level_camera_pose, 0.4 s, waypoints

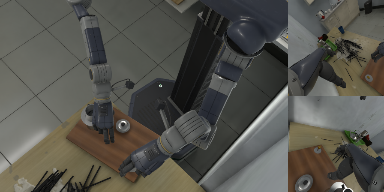R -25 1209 465, 11 99 -13, 3 -13 -99, 74, tips 15 2 125, 24 91 126, 6 91 126, -10 40 66, -21 39 60. L 71 999 284, -7 100 2, 86 5 50, 96, tips 15 12 123, 23 -106 124, 6 -106 125, -10 -40 66, -22 -39 60. Base. Camera 1363, 8 89 45, 100 -9 0
R494802366511599487503487401074t500500500i500500500m500500500r500500500l500500500 L518750321493600502586505550096t500500500i500500500m500500500r500500500l500500500 B500500500

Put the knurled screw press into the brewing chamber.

R517820341500600500546500411074m500501500r500500499
